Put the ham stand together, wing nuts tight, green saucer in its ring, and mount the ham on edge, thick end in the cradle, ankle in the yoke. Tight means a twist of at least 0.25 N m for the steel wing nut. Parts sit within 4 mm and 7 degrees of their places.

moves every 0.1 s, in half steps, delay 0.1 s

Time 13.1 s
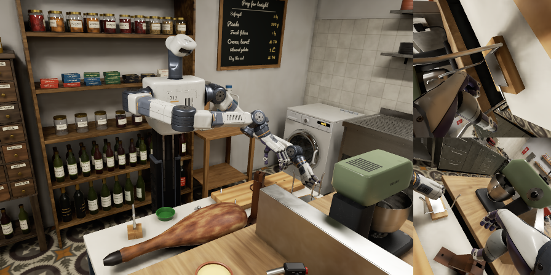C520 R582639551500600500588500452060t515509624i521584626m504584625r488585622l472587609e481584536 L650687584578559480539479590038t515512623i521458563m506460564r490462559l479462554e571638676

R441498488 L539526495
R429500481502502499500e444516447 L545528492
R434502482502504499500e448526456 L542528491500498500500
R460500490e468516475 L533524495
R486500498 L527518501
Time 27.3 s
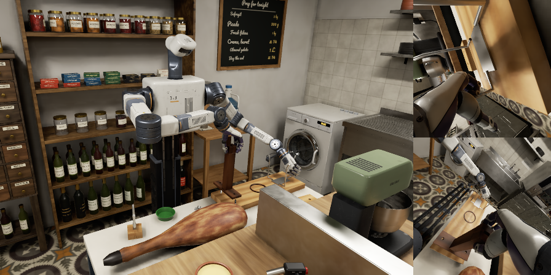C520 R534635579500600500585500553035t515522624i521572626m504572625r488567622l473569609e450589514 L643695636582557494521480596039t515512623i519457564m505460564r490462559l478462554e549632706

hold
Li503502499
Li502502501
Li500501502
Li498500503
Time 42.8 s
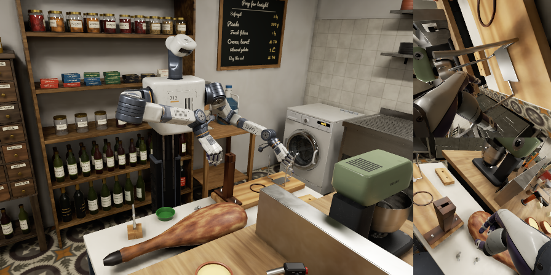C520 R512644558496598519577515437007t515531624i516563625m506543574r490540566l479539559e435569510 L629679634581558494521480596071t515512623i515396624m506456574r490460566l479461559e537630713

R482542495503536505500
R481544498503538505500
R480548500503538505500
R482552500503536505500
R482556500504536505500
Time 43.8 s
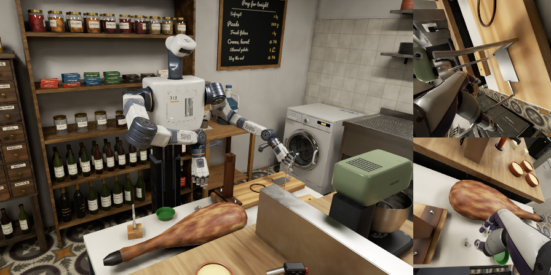C520 R502673558502596527516526405009t515530624i515564626m506543575r490540566l478539560e443592512 L629679634581558494521480596071t515512623i515396624m506456574r490460566l479461559e537630713

R484566508503536505500
R482568509503538505500
R482570509504538505500
R484568508504536505500
R489544505502524504500
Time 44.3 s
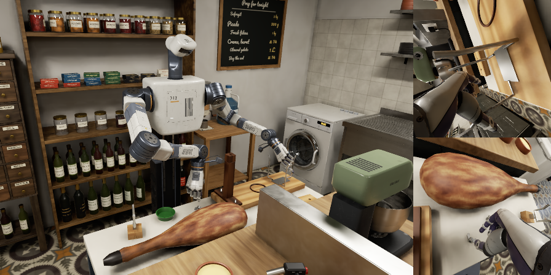C520 R498691560507596528481529406009t515530624i515564626m506543575r490540566l478539560e445608516 L629679634581558494521480596071t515512623i515396624m506456574r490460566l479461559e537630713

R495516503501510502500
hold
hold
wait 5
R502500495
hold
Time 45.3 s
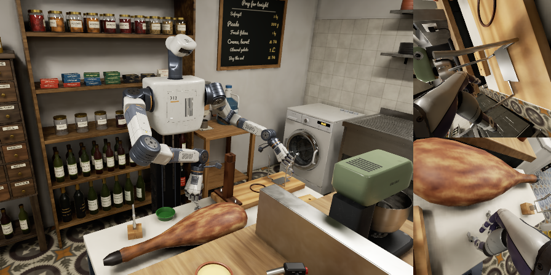C520 R497695561508596528473529408009t515530624i515564626m506543575r490540566l478539560e444613518 L629679634582558494521480596071t515512623i515396624m506456574r490460566l479461559e537630713

hold
hold
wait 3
R501516506
R499532512500502500500
R500536513
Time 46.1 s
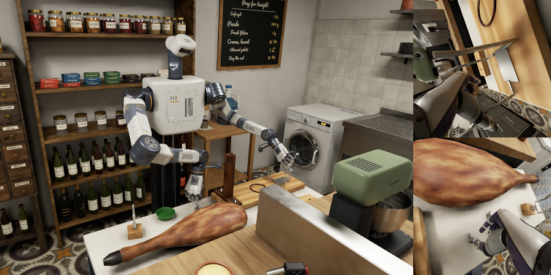C520 R497697561508596528473529408009t515530624i515564626m506543575r490540566l478539560e444614518 L629679634582558494521480596071t515512623i515396624m506456574r490460566l479461559e537630713

R501530511
R500526509
R501520506
R502516504
R502512504
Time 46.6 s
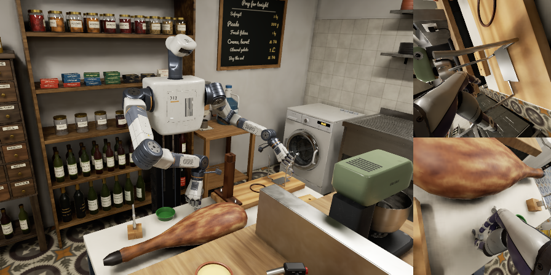C520 R497704563508596528472529408009t515530624i515564626m506543575r490540566l478539560e446619521 L629679634581558494521480596071t515512623i515396624m506456574r490460566l479461559e537630713

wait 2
R501504502
hold
Rt500504500i500497500 L499500498501500502500t500494501i500503501
Rt500505500i501496500 L484488490504496514500t500483501i500512501
Rt500505500i501495500 L468470480508492527500i500512501
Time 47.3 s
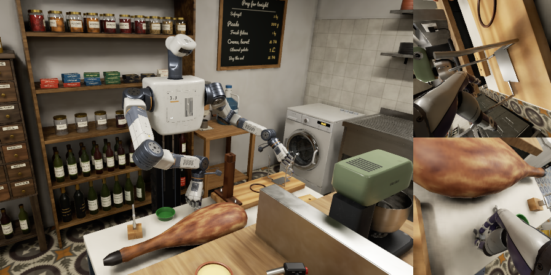C520 R498706564509596528472529408005t515532624i516561625m506543574r490540566l478539560e446620522 L627678633579561495521480596061t515505624i515402626m506456574r490460566l479461559e537631713

Rt500504500i501496500 L461462474511490532500t500488500i500511499
Rt500504500i500496500 L459462475514488533500t500494500i500510499
Rt500501500i499500500 L459462475514488535500i499500500
Rt500506498i500495498m500500499r500500499l501500499 L459462475513488536500t500491500i500504501m500500499r500500499
Rt501511496i502490496m500500497r500500497l501500497 L459462475510488535500t500497500i500504500m500500501r499500500
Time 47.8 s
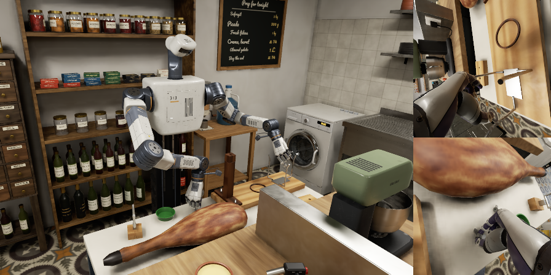C520 R498706564509596528473529408001t515535625i516558625m506543574r490540566l478539560e446620522 L617670628559580509518476595042t515492624i515413625m506456574r490460566l479461559e545629710

Rt501514495i502487495 L459462475512488534500t500498500i500504500m500501500
Rm500500497r500500497l501500497 L461464474513490536500m500500501
Ri502488496m500500497r500500497l501500497 L461466474513490536500t500497500i500503500m500500499
R500494500m500500497r500500497 L461464474513488536500t500499500i500502500m500499500
R500486500m500500497r500500497l500500498 L461464474512488534500t500496500i500505500m500500499r500500499
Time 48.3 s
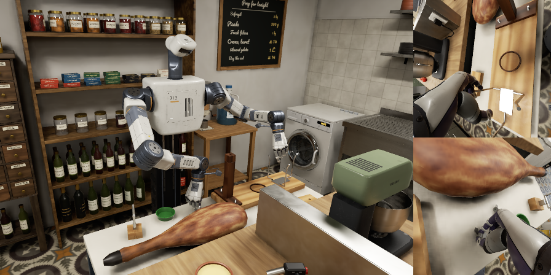C520 R498706564508596528473529408000t515537624i516556625m506544570r490540562l479539555e446620522 L605660621529593524517471594034t515487624i515419626m506456574r490460566l479461559e562623704

R500480500m500500497r500500497l500500498 L459466475510488535500t500501500i500499500m500500501r501500500
R500476500 L460466477510488535500i500499500
R502462499499498498500m500500497r500501498l500501498 L461466474513488536500
R505446497498494496500 L463470473513488536500
R513440494497484493500m500500497r500501498l500501499 L462474471512490534500
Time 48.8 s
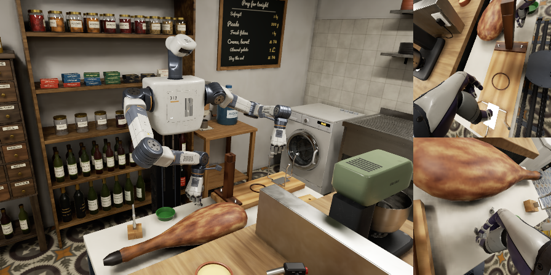C520 R498698564509596528474529408000t515537624i516556625m506544566r490540558l479540552e446616520 L592651615494593536517466592035t515487624i515419626m506456575r491460566l479461559e576615696

R519442489495474489500 L463476469510490535500
R524446486493468486500 L461478465510488535500m500500499
R526448485492466484500t502512496m500501499r499501499l500501499 L462482462512488534500e535460466
R527452487492466484500 L464486462512488534500e530472461
R527452487492466484500 L465490459510488535500e521506455
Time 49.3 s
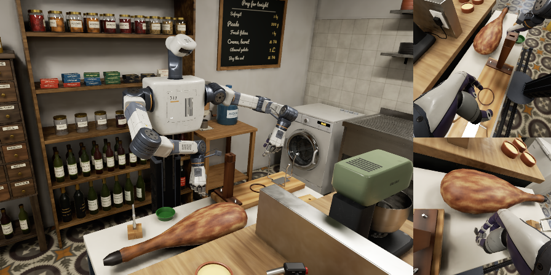C520 R504683561514596525502525403000t515537624i516556625m506544563r490541556l478541551e446605515 L581644606462582543519461590035t515488624i515419626m506456574r491460566l479461559e587603687

R524452486492468484500r500502499l500501500 L465496454510488535500
R524452486492468484500 L465500450512488534500
R524452486492466484500 L465502446512488534500
R526450485494466483500 L465506444512488534500
R526450485494466483500 L465508444512488534500
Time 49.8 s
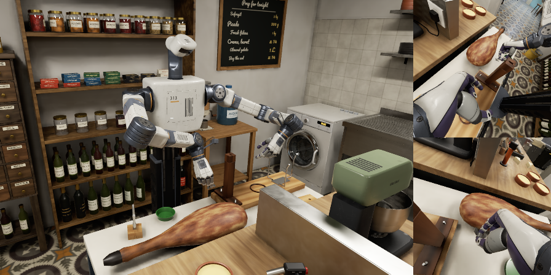C520 R511670557520595523536515408000t515537624i516556625m506545563r490543555l478542551e442592511 L570643593433559545522458588035t515488624i515419626m506456574r491460566l479461559e589614673

R524452486492466484500 L465510444512488534500
R524452486492468484500 L465510444512488534500
R525452488494468483500 L466510443512490534500
R526450485494466483500 L466510443510490535500
R525452484492466484500e470460497 L465512444512488534500
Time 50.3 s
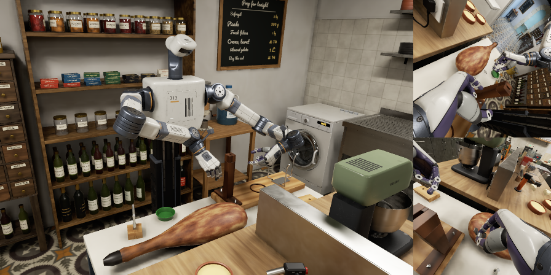C520 R519655553528593525566500425000t515537624i516556625m506545563r490543555l478542551e431580508 L559644576413526541528457586035t515488624i515419626m506456574r491460566l479461559e584630655

R525452484492468484500e470460497 L463512445512486534500
R526452485494468483500 L463510445512488534500
R526450485494466483500e463484497 L465510444511488532500
R524452486492468484500e463498496 L463512445512488534500
R515468491495478489500e471506496 L463512445512488534500
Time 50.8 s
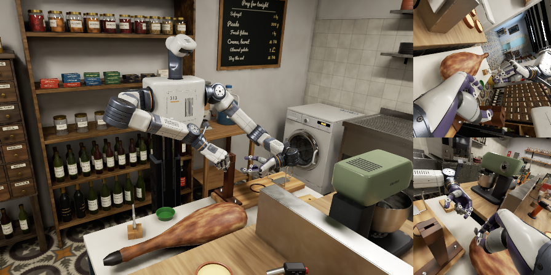C520 R526643549533590528584486447000t515537624i516556625m506545563r490543555l478542551e425573508 L550646562406495533532457584035t515488624i515419626m506456574r491460566l479461559e578638645

R506488495e488506499 L461510445512488534500
Re495502498 L461510445512488534500
L462510447511488532500
L474506464508492523500
hold
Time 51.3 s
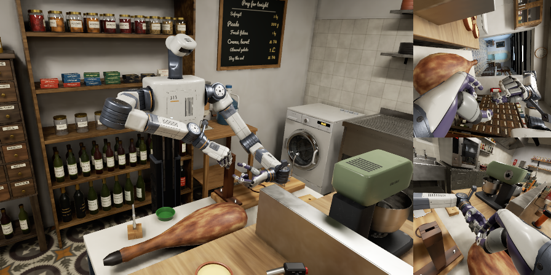C520 R527640548534590529587482453000t515537624i516556625m506545563r490543555l478542551e422573507 L540647547410463521537459583035t515488624i515419626m506456574r491460566l479461559e567647635

hold
R501498502 L503500501
hold
hold
hold
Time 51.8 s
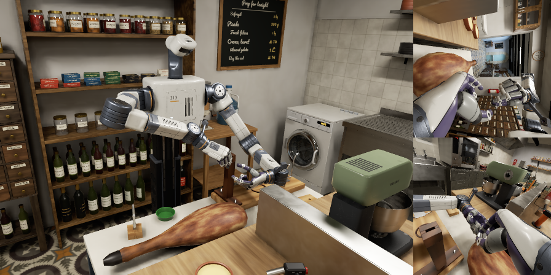C520 R527640549534590529587482453000t515537624i516556625m506545563r490543555l478542551e422573507 L540647546410461520537458583035t515488624i515419626m506456574r491460566l479461559e565648634

L490490502497498493500t500499500i500501500
L483482506493498486500
L479478508491498482500
L479480508492498484500
L482486504495498489500
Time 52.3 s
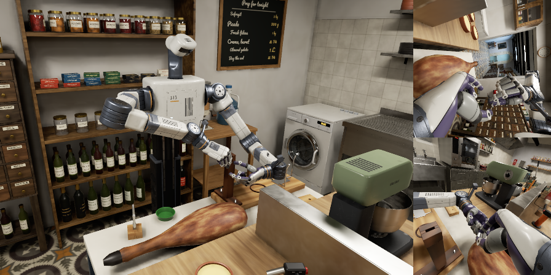C520 R527640549534590529587482453000t515537624i516556625m506545563r490543555l478542551e422573507 L535644547406473521531459586034t515487624i515420626m506456574r491460566l479461559e567647638

L486492502
L487496502
L488496503
hold
L498500501
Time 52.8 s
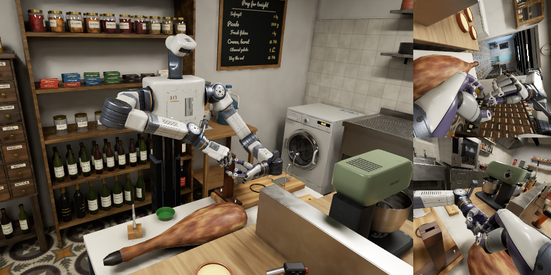C520 R527640548534590529587482453000t515537624i516556625m506545563r490543555l478542551e422573507 L532642548405475521529459587034t515487624i515420626m506456574r491460566l479461559e567648640

hold
hold
L497500499t500489500i500511500
L497500499502502499500t500495500i500505500
L498500501i500503500
Lt500497499i500505499
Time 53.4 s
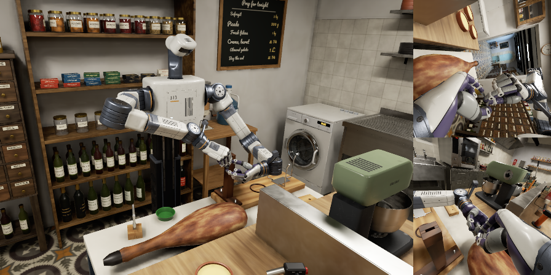C520 R527640548534590529587482453000t515537624i516556625m506545563r490543555l478542551e422573507 L532642548405475521530459586025t515482625i515426626m506456574r491460566l479461559e567648640

Lt500489498i501513497m500500498r499499498l500499498
Lt501481496i502520495m500500497r500500497l501500497
Lt502480496i503520495m500500497r500500497l501500497
Lt502482496i502517496m500500497r500500497l501500497
Lt502485497m500500497r500500497
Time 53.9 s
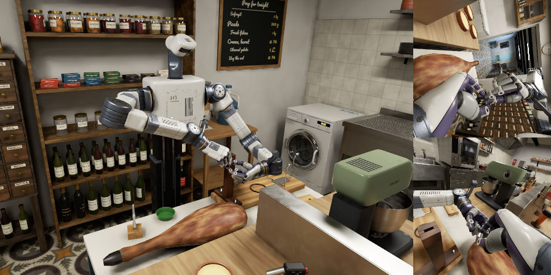C520 R527640548534590528586482453000t515537624i516556625m506545563r490543555l478542551e422573507 L532642548405475521530459586011t514475623i517441623m506456571r490460563l479461556e567647640

Lt502488498i501505499m500500497r500500497l500500498
Lt502492499i500502500m500500497r500500497l500500498
Lt502496499i500498500m500500497l500500498
Lt502498499i500498500
Lt500499500i501500500m500500501r500500501l500500501
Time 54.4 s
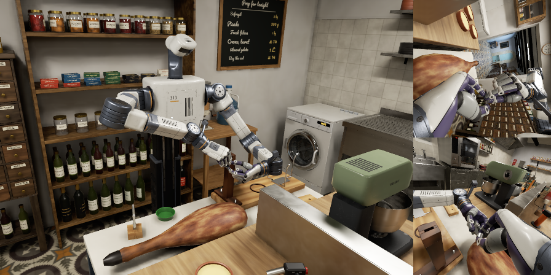C520 R527640548534590528586482453000t515537624i516556625m506545563r490543555l478542551e421573507 L532642548405475521530459586013t514476624i516440623m507456566r491460559l479461553e567647640

Lt499500500m500500502
Lt500501500i500498500
Lt500503500i499495501
Lt501511500i498482502m500500502r500500502l500500502
Rt503510497i502490496 Lt502511500i498478502m500500505
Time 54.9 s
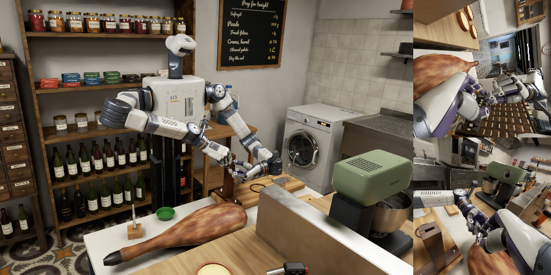C520 R527640548534590529586482453000t515537624i516556625m506545563r490543555l478542551e422573507 L532642548405475521530459586019t513480624i516436624m507456567r491460560l479461554e567647640

Rt502505499i501495498 Lt502507500i499482500m500500505r500500502
Rt501504499i500496499m500500501r500499501 Lt501501500i500495500m500500504r500500502l500500502
Rl501499501 Lt500498500i500502500
Rm500500502r500499502 Lr500500502l500500502
Ri501495498l501499501 Lm500500501r500500502
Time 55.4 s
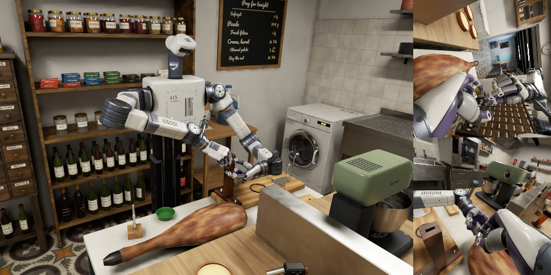C520 R527640549534590529587482453000t516537624i516556625m507545564r490542557l478541552e422573507 L532642548405475521530459586034t515487624i515419625m507457573r491460564l478461557e567647640

Ll500500502
Lr499500502
hold
hold
Ll501500500
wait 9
L499498498490506502500t500497500i500503500
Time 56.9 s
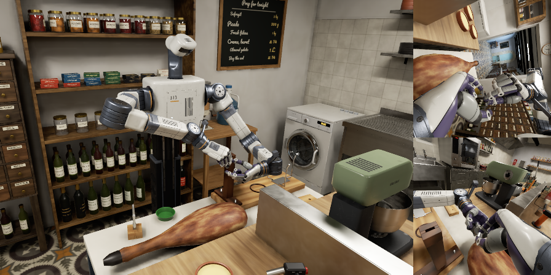C520 R527640549534590529587482453000t516537624i516556625m507545565r490542558l479541552e422573507 L532642548405475521530459586034t515487624i515420625m507457574r490460566l479461559e567647640

L500496496481512507500t501491500i501509500m500500498r500499498l500500499
L499496494477514508500t500496500i500504500m499500500r500499500l501500500
L500498496477512508500t500501500i500498500m500500501l500500501
L499498498m500500501r500500501l500500501
L500498500496502502500
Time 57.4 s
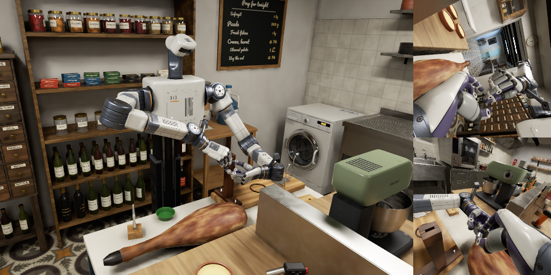C520 R527640548534590529587482453000t516537624i516556625m507545565r490542558l479541552e422573507 L532642547410474534540475588028t515483624i515423625m506457574r490459566l479461560e564649632

hold
hold
hold
hold
Rt499504499l500500501
hold
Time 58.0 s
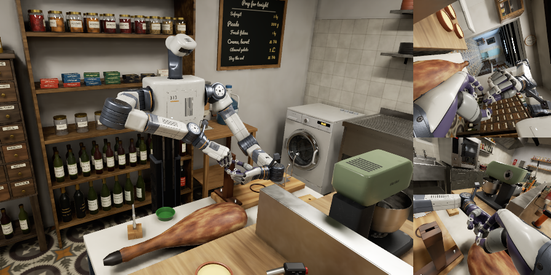C520 R527640548534590529587482453000t516537624i516556625m507545565r490542558l479541552e422573507 L532641547410474535541476588030t515484624i515422625m506457574r490460566l479461560e564649632

hold
Lt500495500i500505500
L500502500
Lt500495500i500505500
Lt500496500i500504500
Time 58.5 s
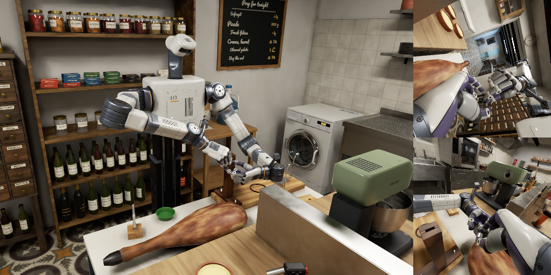C520 R527640548534590529587482453000t515536624i516556625m507545565r490542558l478541553e422573507 L532641547410474535541476588024t515481624i515426625m506457574r490460566l479461560e564649632

Lt500501500i500504500
Lt500494499i500506499m500500499r500500499l500500499
Lt501486497i502514497m500500497r500500497l501500497
Lt502478495i503520495m500500497
Lm500500497r500500497l501499497
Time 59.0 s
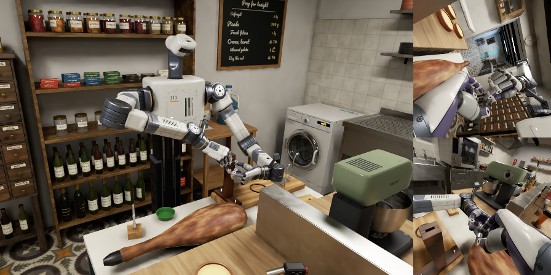C520 R527640548534590529587482453000t515536624i516556625m507545565r490542558l478541553e422573507 L532641547410474535541476588021t515479624i516429625m506457572r490460564l479461557e564649632

Lt502479495i502520494m500500497r500500497l501500497
Lm500500497r500500497l500500498
Lt502479495m500500497r500500497l500500498
Rt501504499i501497499 Lm500500497r500499497l500500498
Rt500501500i500499500
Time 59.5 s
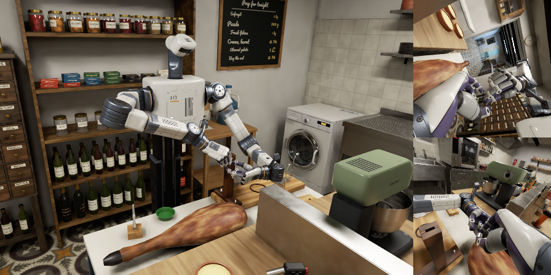C520 R527640549534590529587482453000t515536624i516556625m507545565r490542558l478541553e422573507 L532641547410474535541476588021t515478624i515429625m506457567r490460560l479460554e564649632

Rt500499500i500501500 Lm500500497r500499497l500499498
Rt500497500i500503500
Rt500495500i499505500
Rt500492500i499509500m500499503r500498503l500500502 Lm500499499r500499499l500499499
Rt500494500i499506500m500499504r500497504l500500503
